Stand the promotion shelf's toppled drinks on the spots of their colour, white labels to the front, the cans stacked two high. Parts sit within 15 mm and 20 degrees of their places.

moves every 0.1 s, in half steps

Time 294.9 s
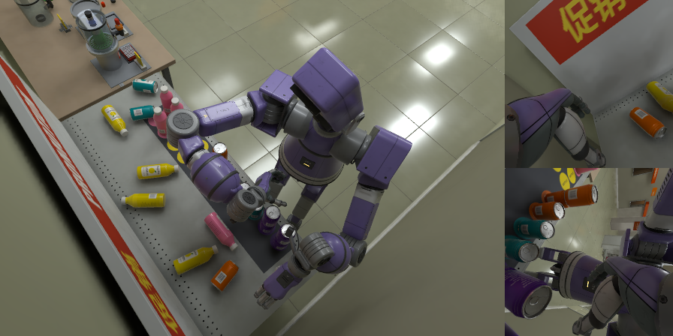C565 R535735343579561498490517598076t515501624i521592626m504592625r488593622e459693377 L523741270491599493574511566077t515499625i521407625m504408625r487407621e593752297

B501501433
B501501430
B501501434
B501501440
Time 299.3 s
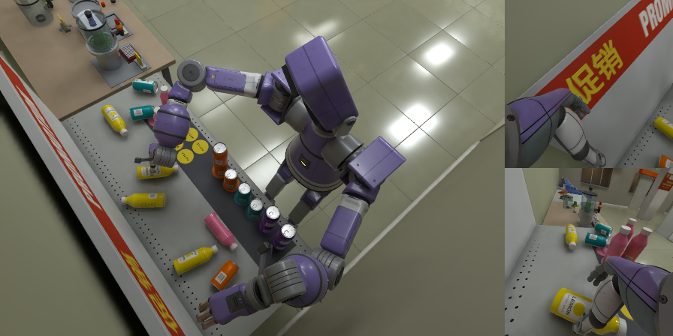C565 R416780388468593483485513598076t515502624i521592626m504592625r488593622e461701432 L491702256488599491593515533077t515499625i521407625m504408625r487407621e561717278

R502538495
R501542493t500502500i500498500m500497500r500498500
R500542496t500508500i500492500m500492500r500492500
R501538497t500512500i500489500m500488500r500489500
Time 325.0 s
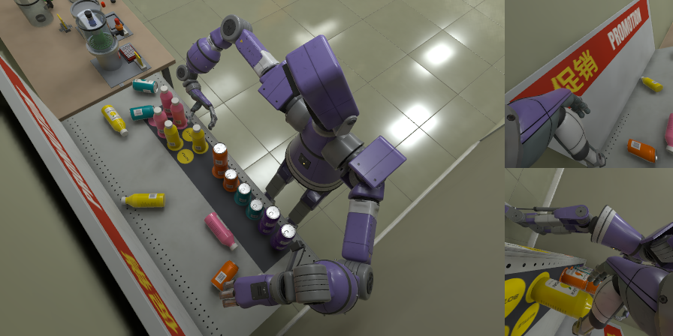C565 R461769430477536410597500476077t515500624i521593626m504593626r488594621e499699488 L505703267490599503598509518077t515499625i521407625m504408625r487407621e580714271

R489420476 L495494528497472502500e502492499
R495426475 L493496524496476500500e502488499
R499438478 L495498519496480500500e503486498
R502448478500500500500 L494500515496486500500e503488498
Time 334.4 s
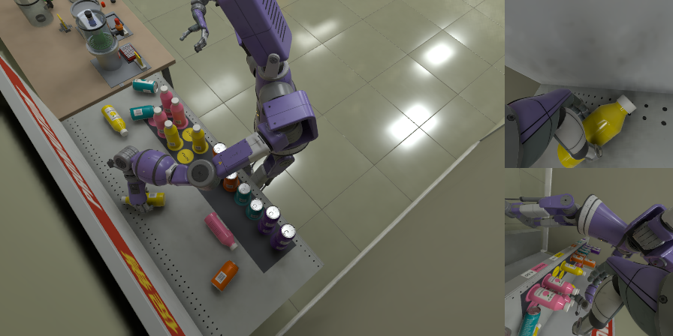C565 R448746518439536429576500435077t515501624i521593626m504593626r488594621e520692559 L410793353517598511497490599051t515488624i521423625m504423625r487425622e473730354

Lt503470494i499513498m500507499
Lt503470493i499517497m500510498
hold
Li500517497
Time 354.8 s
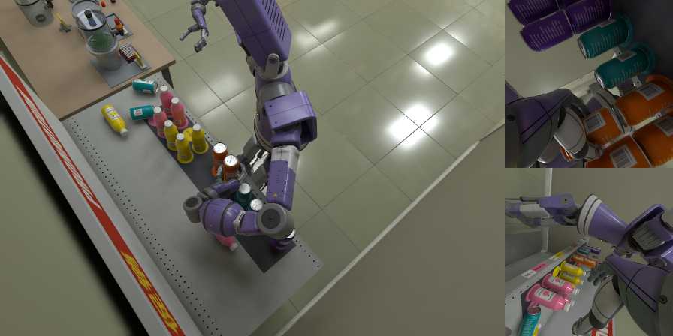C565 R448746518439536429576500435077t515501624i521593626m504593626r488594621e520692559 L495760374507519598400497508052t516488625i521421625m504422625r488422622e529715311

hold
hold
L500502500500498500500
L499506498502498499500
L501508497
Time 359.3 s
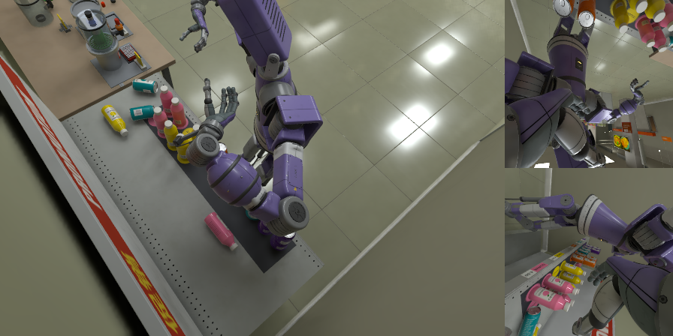C565 R448746518439536429576500435077t515501624i521593626m504593626r488594621e520692559 L484675399492466594447422467077t515499625i521408625m504407626r488407622e534699310

L500500500
hold
B497499507
B492498520
B486496536
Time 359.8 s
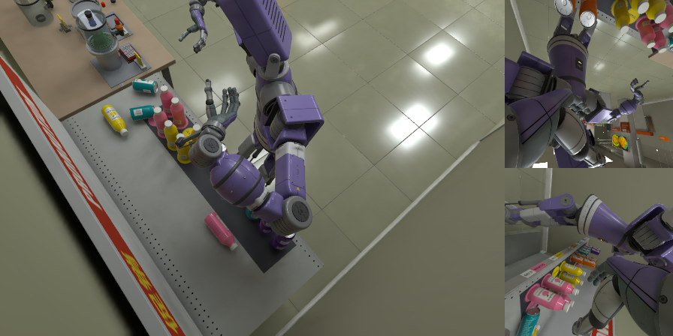C565 R447747516441536428578500437077t515501624i521593626m504593626r488594621e518692560 L486675398489465593448422465077t515499625i521408625m504407626r488407622e538699311

B481494549
B476492560
B474491566
B473490568
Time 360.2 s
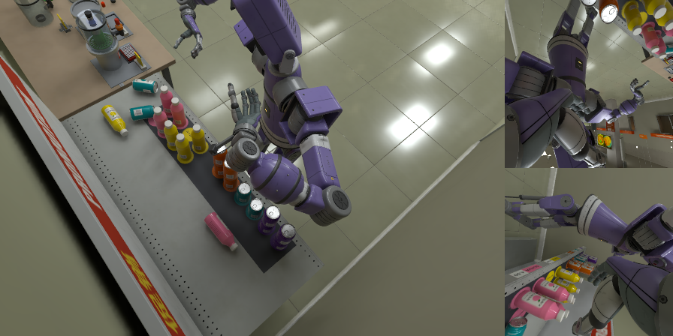C565 R443746506454536419587500451077t515501624i521593626m504593626r488594621e506692561 L502675397473466590455422457077t515499625i521408625m504407626r488407622e568699320

B473490570
B474491567
B477492559
B481494547
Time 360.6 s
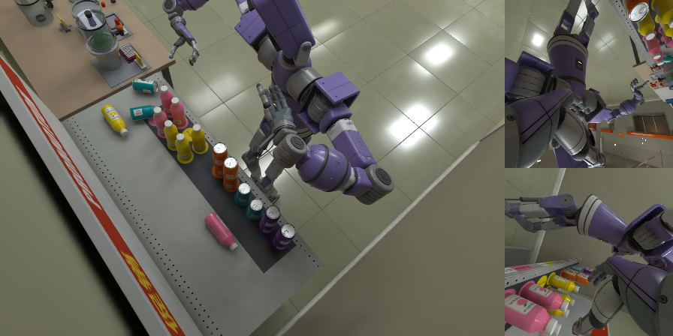C565 R441746495471536411595500470077t515501624i521593626m504593626r488594621e491692560 L520675399456466583464422449077t515499625i521408625m504407626r488407622e601699336

B486496536
B492498521
hold
hold
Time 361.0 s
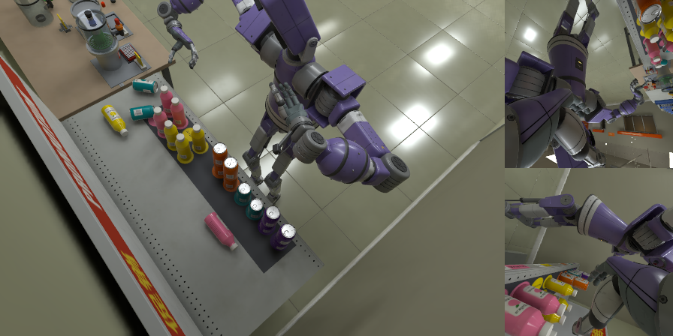C565 R441746490478536409597500477077t515501624i521593626m504593626r488594621e486692559 L527675401450466579468422446077t515499625i521408625m504407626r488407622e612699344

hold
hold
hold
hold
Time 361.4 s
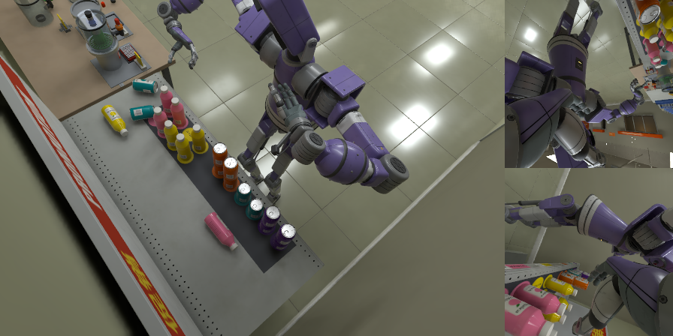C565 R440746490478536409597500476077t515501624i521593626m504593626r488594621e486692559 L526675400450466580468422446077t515499625i521408625m504407626r488407622e611699344

hold
hold
R494502501503506496500
R488504502506512490500
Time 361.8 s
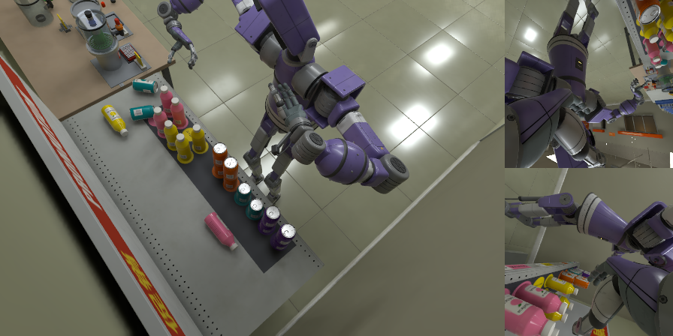C565 R439747490476538411596499473077t515501624i521593626m504593626r488594621e486692559 L526675400450466580468422446077t515499625i521408625m504407626r488407622e611699344

R480504502508516486500
R475506500511520483500
R470508500513524479500
R470510500515526478500
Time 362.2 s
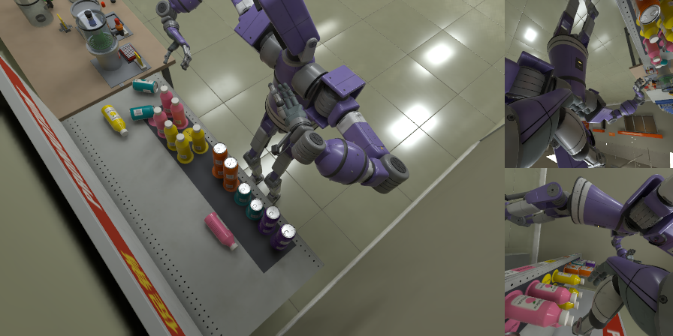C565 R433749490468549419590488458077t515501624i521593626m504593626r488594621e485691559 L526675400450466580468422446077t515499625i521408625m504407626r488407622e611699344

R469510501515526478500
R469510501515526478500
R469512501515526478500
R469512501514526476500
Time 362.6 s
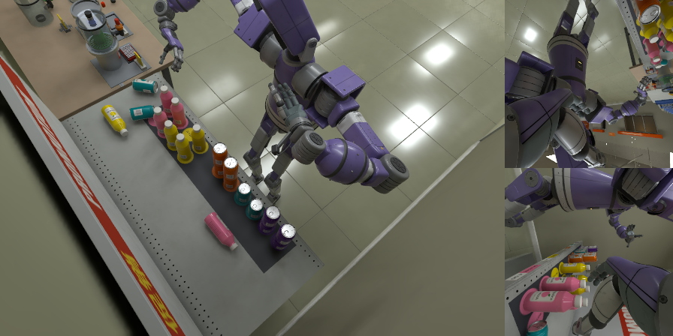C565 R426752491464564432577479439077t515501624i521593626m504593626r488594621e483690557 L526675400450466580468422446077t515499625i521408625m504407626r488407622e611699344

R468512500514526476500
R468514500513526479500
R467516502515526478500
R465514503515526478500
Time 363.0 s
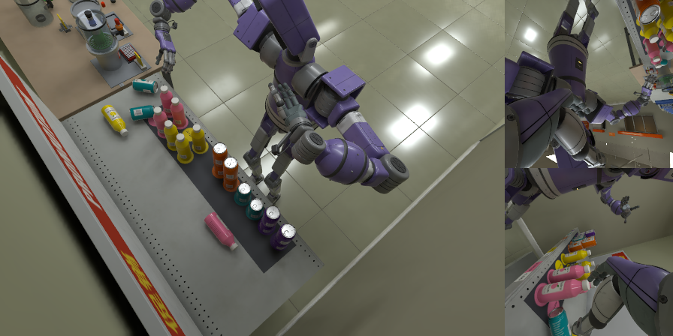C565 R419756492464577447559474423077t515501624i521593626m504593626r488594621e480689556 L526675400450466580468422446077t515499625i521408625m504407626r488407622e611699344

R463516503514526476500
R463518503514526476500
R463518504514526476500
R463518504512526477500
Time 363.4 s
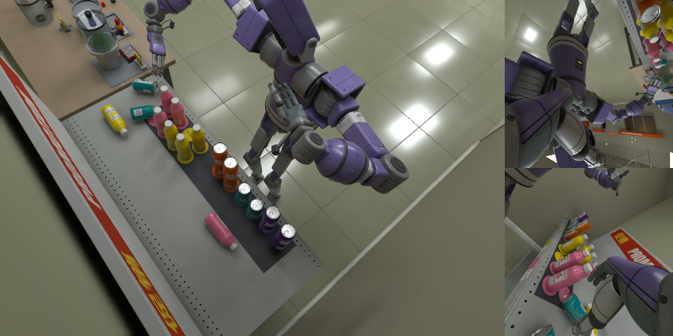C565 R411760494471588462537474411077t515501624i521593626m504593626r488594621e476691553 L526675400450466580468422446077t515499625i521408625m504407626r488407622e611699344

R460520506512526477500
R460522506512524477500
R458526507511526475500
R456528508511526475500
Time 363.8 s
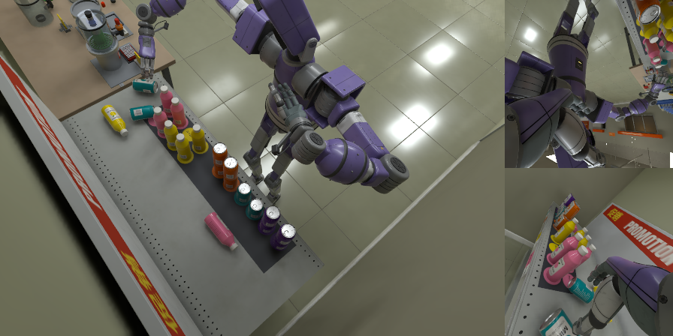C565 R403765496480594474517477404077t515501624i521593626m504593626r488594621e470696550 L526675400450466580468422446077t515499625i521408625m504407626r488407622e611699344

R456530508510524476500
R459530509509522479500
R463532512507520480500
R466534510505518484500
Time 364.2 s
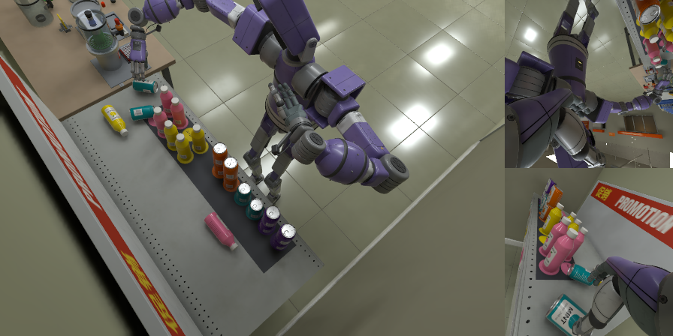C565 R394773499495598482495482402077t515501624i521593626m504593626r488594621e464708545 L526675400450466580468422446077t515499625i521408625m504407626r488407622e611699344

R478536505503512489500
R485532502503508494500
R491520500
hold
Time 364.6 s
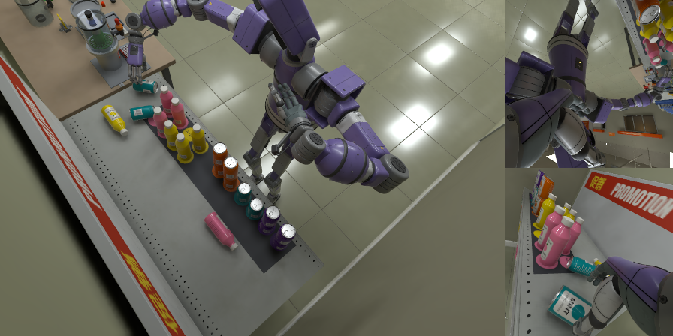C565 R391778499498599484489484402077t515501624i521593626m504593626r488594621e461715541 L526675400450466580468422446077t515499625i521408625m504407626r488407622e611699344

hold
hold
R502514499502502499500
R501528497504504500500
R499538494503504501500
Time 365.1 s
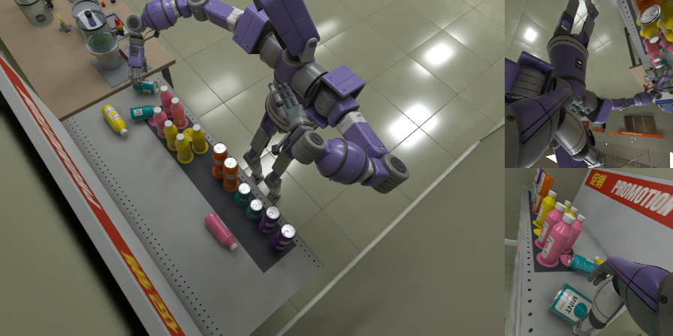C565 R391780499499599485488485402077t515501624i521593626m504593626r488594621e461716540 L526675400450466580468422446077t515499625i521408625m504407626r488407622e611699344

R499542494502504499500t500503500i500498500m500498500r500496500
R500540496t500508500i500492500m500492500r500491500
R500538496t500512500i500489500m500489500r500487500
R499528498501500502500t500512500i500489500m500488500r500487500
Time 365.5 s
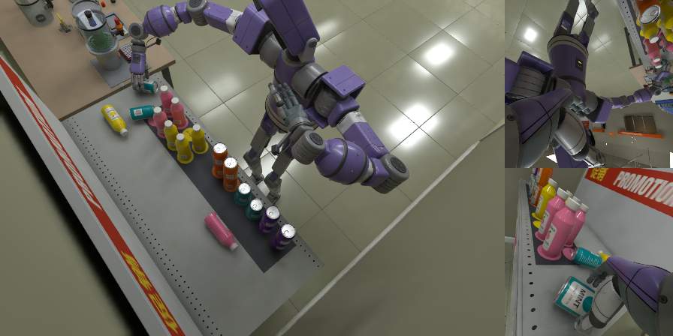C565 R391789498499599486486486402067t515505624i521588626m504588626r488587621e460721538 L526675400450466580468422446077t515499625i521408625m504407626r488407622e611699344

R501520497t500511500i500489500m500488500r500488500
R500512500t500510500i500488500m500487500r500501500
R501512502t500509499i500497499m500499499r500499500
Rt501521497i500492499m500498498r500498500
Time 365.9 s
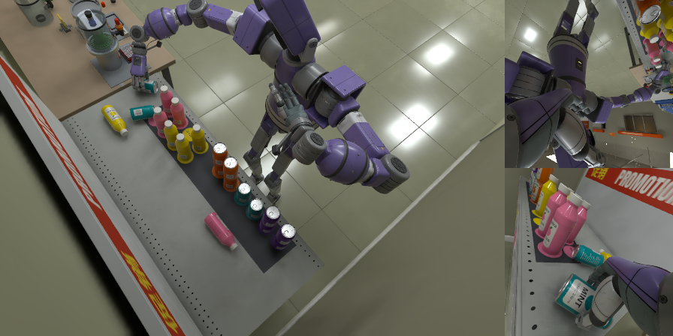C565 R391792497498599486486486402052t515511625i521579626m504579626r488580621e459722537 L527675400450465580468422446077t515499625i521408625m504407626r488407622e611699344

Rt502531493i500487497m501494497r500496500
Rt502528494i500485498
Rt501529494i499482497m500489498
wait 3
R500508500
R500498500
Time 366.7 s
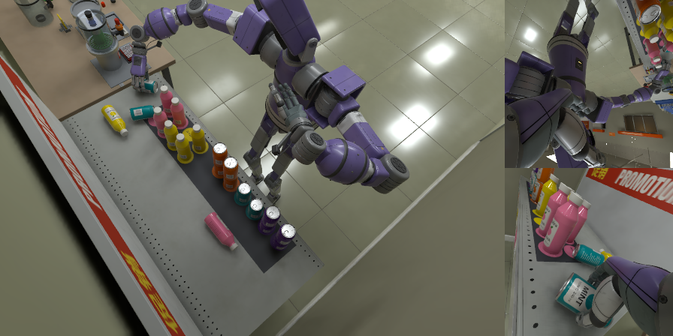C565 R391792498498599486486486402051t515514624i520580625m503580625r488580622e459722537 L527675400450465580468422446077t515499625i521408625m504407626r488407622e611699344

R500484500
R501464502
R499444503
R502440503
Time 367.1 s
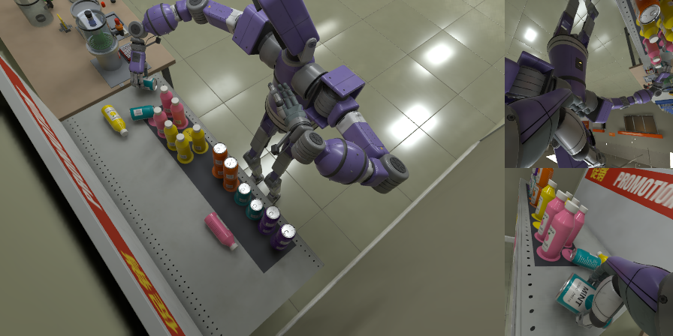C565 R391785498498599487486487402051t515514624i520579625m503580625r488579622e460718540 L526675400450466580468422446077t515499625i521408625m504407626r488407622e611699344

R501446502
R500468500
R500488500
hold
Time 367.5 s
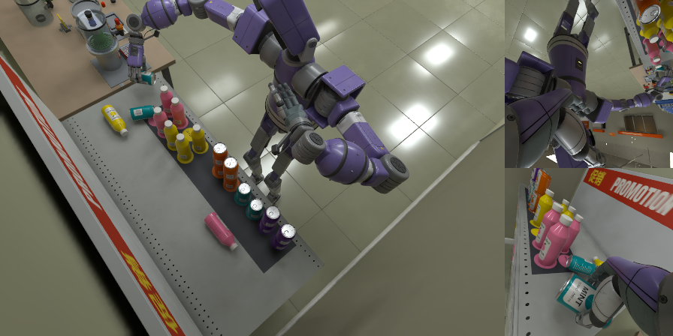C565 R391778498498599487486487402051t515514624i520579625m503580625r488579622e461714542 L526675400450466580468422446077t515499625i521408625m504407626r488407622e611699344

hold
R499480494499498503500
R500460484498498508500
R504448470494496517500
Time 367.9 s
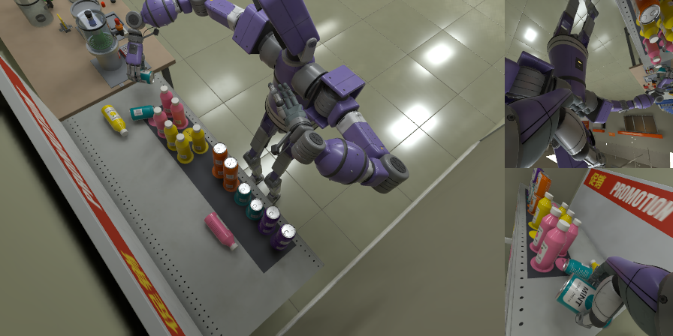C565 R391773496494599485488485402051t515513624i520579625m503580625r488579622e462712543 L526675400450466580468422446077t515499625i521408625m504407626r488407622e611699344

R507442455490492524500
R510444444489488529500
R513448438488488532500
R520454436489490534500
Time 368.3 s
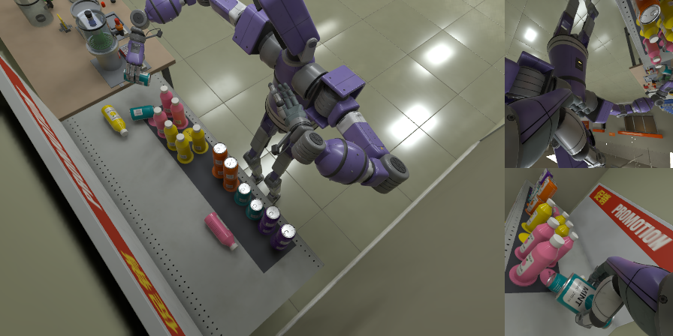C565 R392762485476595478499477403051t515513624i520579625m503580625r488579622e466703547 L526675400450466580468422446077t515499625i521408625m504407626r488407622e611699344

R521456435489490534500t500530493m501491498r500495499
R525460438489488534500
R527462434489488534500e512490509
R530466435491488533500e508498507
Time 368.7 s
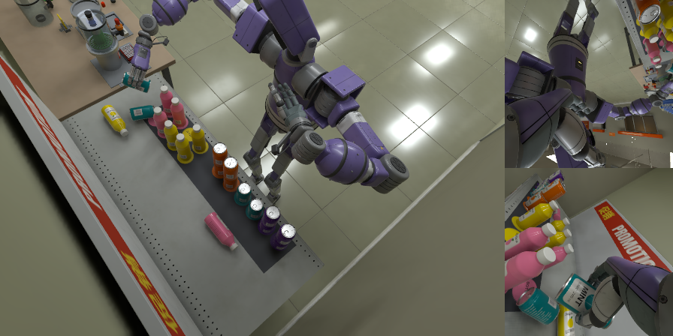C565 R397752468453582467515471405051t515513624i520579625m504580625r487579621e469697549 L526675400450466580468422446077t515499625i521408625m504407626r488407622e611699344

R532468434492488534500e505502504
R535470432490490535500
R540470432490490535500
R543476430492490534500t499530494m501491499
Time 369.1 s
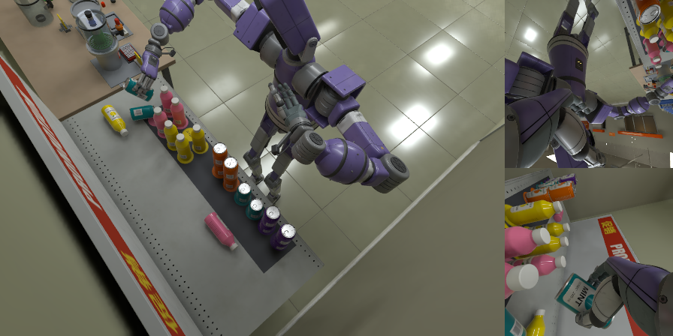C565 R404745453436565459530472409051t516513624i520579625m504580625r487579621e470698550 L526675400450466580468422446077t515499625i521408625m504407626r488407622e611698344

R543472430492490534500
R547474428492490534500
R550476426492490534500
R556476423493492536500
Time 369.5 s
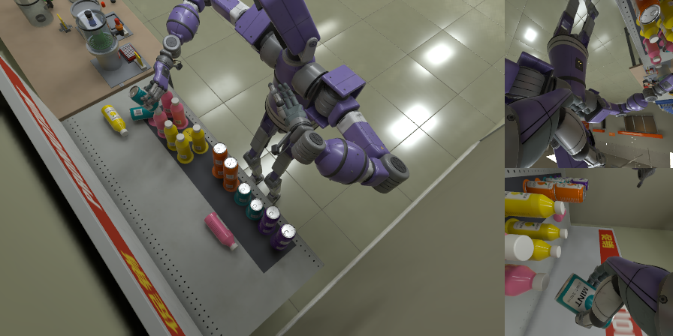C565 R413740439426546452542476412051t515513625i521579625m504579626r487579621e467704548 L526675400450466580468422446077t515499625i521408625m504407626r488407622e611698344

R559476421493492536500
R564478421493492533500
R566480422495494532500
R569482423495496532500
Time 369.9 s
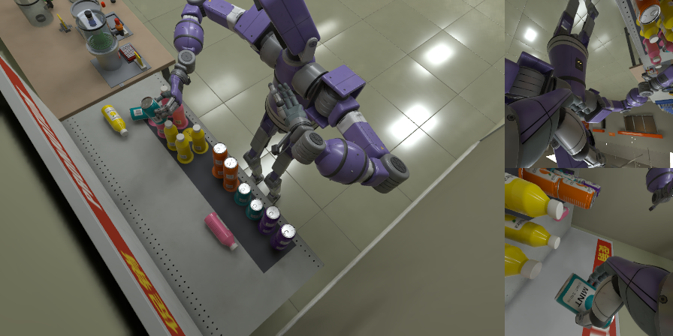C565 R428734419418521446552486416051t515513625i521579625m504579626r487579621e460711540 L526675400450466580468422446077t515499625i521408625m504407626r488407622e611698344

R571482422496496530500
R573484425497498527500t498530493i500484498r501496499
R575486426497500527500
R578490427498500524500
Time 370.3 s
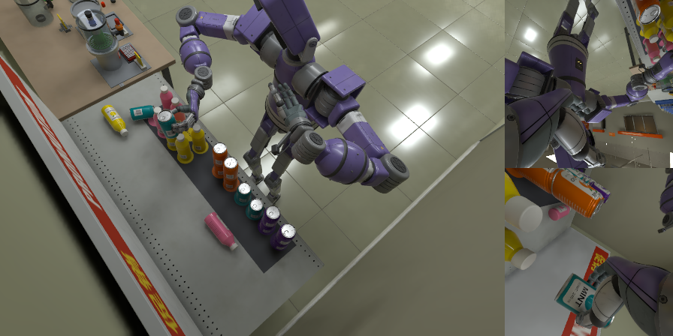C565 R443730402416503445555495416051t514513625i521579626m504580626r488579621e450722523 L526675400450466580468422446077t515499625i521408625m504407626r488407622e611698344

R577490429498502522500
R580492430497504520500
R583492431498504517500e493548369
R585496434499506514500e505544365
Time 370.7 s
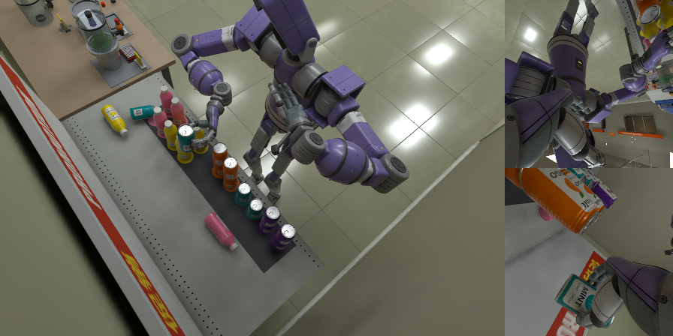C565 R459728388415492447553501415051t514513624i521579626m504580626r488580621e447734497 L526675400450466580468422446077t515499625i521408625m504407626r488407622e611699344

R587498438500508512500e524542366
R589500439500510509500e541542367
R591504442499510507500t500530493m500491498e556540370
R592512444499512503500e570540374
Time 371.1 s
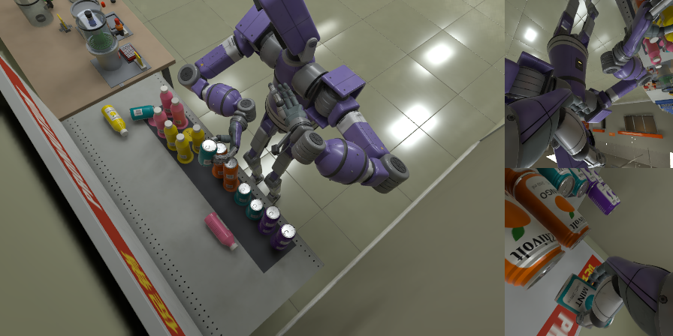C565 R480729373412485455545505411051t514513624i521579626m504580626r488580621e455743467 L526675400450466580468422446077t515499625i521408625m504407626r488407622e611699344

R592514447500516500500e583536383
R595516452502518495500e599532394
R597526457501518490500
R589536466500520488500e615538436
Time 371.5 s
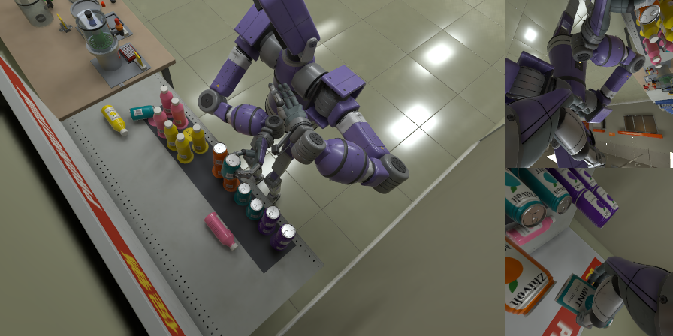C565 R500734363406489469531503405051t514513624i521579626m504580626r488580621e475751443 L526675400450466580468422446077t515499625i521408625m504407626r488407622e611699344

R575546474499520487500e608536456
R555556483498516485500e585534480
R536564491499512487500t501530493i500484497m500491498e567540506
R520562498e541536521
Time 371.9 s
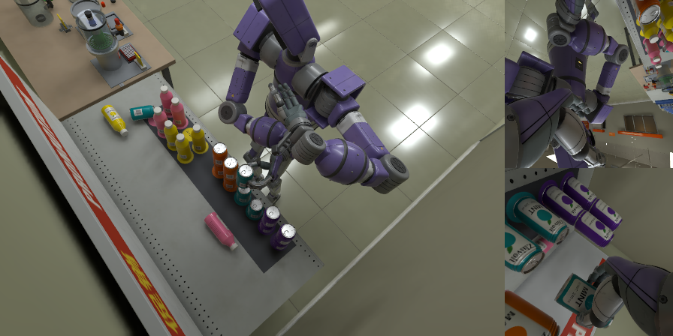C565 R510747361402499480520501402051t515513624i521579626m504580626r488580621e496760438 L526675400450466580468422446077t515499625i521408625m504407626r488407622e611699344

R507558501e522532527
R500552500e512526525
R500546500e513524523
R500532500e513520520
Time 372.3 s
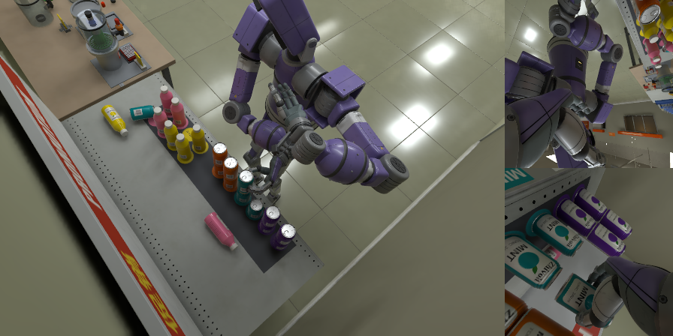C565 R511757361402499480520500402051t515513624i522579626m504580626r488579621e500765443 L526675400450466580468422446077t515499625i521408625m504407626r488407622e611699344

R498524501e511516516
R498512501
R500504500
hold
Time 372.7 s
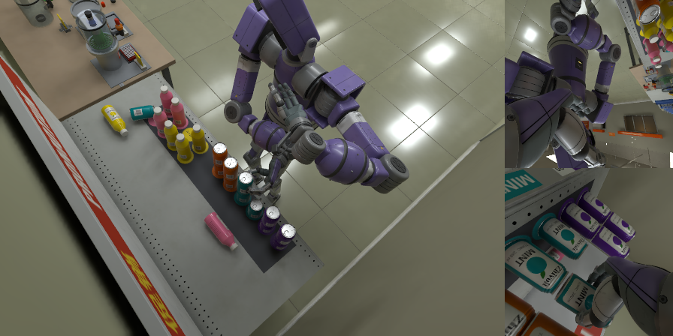C565 R511761361402499480520501402051t515513624i522579626m504580626r488579621e501768445 L526675400450466580468422446077t515499625i521408625m504407626r488407622e611699344

hold
R500502500499502498500
R501504502497502499500
R501506502497502499500
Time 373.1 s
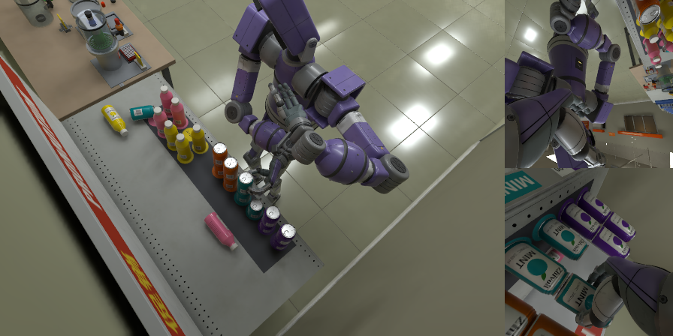C565 R511761361402499481519500402051t515513624i522579626m504580626r488579621e502768445 L526675400450466580468422446077t515499625i521408625m504407626r488407622e611699344

R500508500
R500506500
R500504500498502501500
R500504500
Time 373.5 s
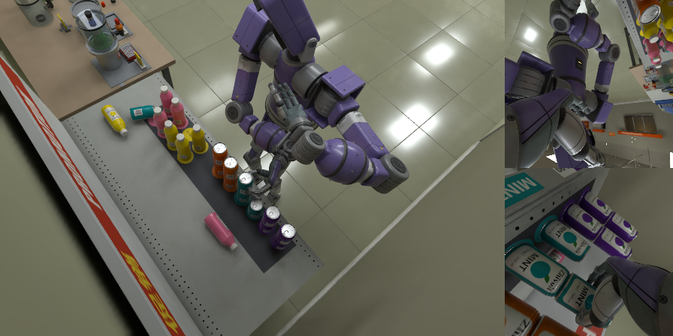C565 R511763361402499482518498402051t515513624i522579625m504580626r488579621e503768446 L526675400450466580468422446077t515499625i521408625m504407626r488407622e611699344

R500504500500500500500t501523496i499488498m500493499r500497500
Rt500508500i500496500m500498500r500499500
R499502503500498500500t501500500i500501500m500501500r500501500
Rt501499500i500501500m500501500r500501500
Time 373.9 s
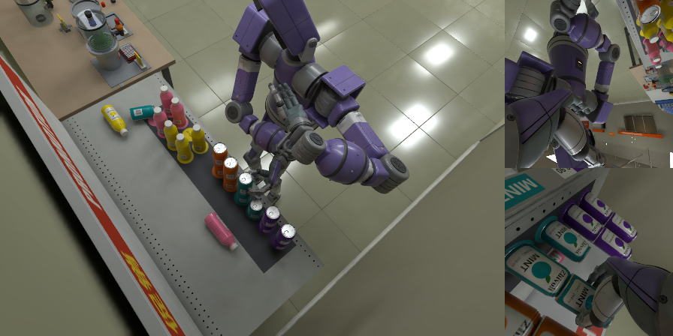C565 R511763361402499481519498402054t514512625i521581626m504581626r488581621e502768446 L526675400450466580468422446077t515499625i521408625m504407626r488407622e611699344

R500500500500498500500t501499500i500502500m500502500r500502500
Rt501498500i500502500m500502500r500502500
Rt500494500i500505500m500505500r500505500
Rt500492500i500508500m500507500r500508500
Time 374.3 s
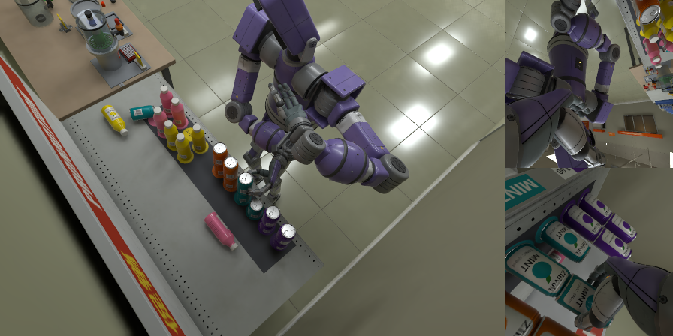C565 R511763361402499481520498402062t515508625i521585626m504585626r488585621e502768446 L526675400450466580468422446077t515499625i521408625m504407626r488407622e611699344

Rt500495500i500505500r500506500
Rt500499500i500501500m500501500r500502500
R500492500t500496500i500505500m500505500r500505500
R500480500m500505499
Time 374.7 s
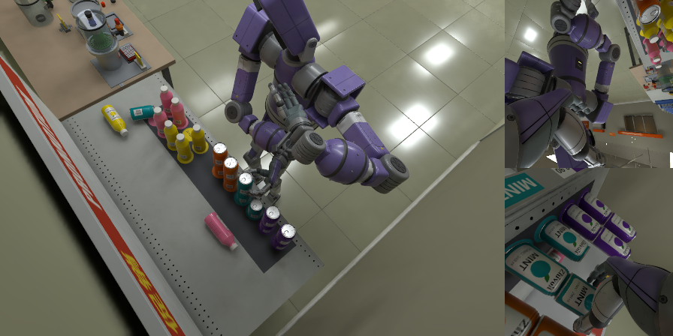C565 R511762361402499480520498402073t515502625i521591626m504591626r488591622e502768446 L526675400450466580468422446077t515499625i521408625m504407626r488407622e611699344

R500462500m500504499
R498442501
R484426500502498495500
R463416500504494486500e458468478
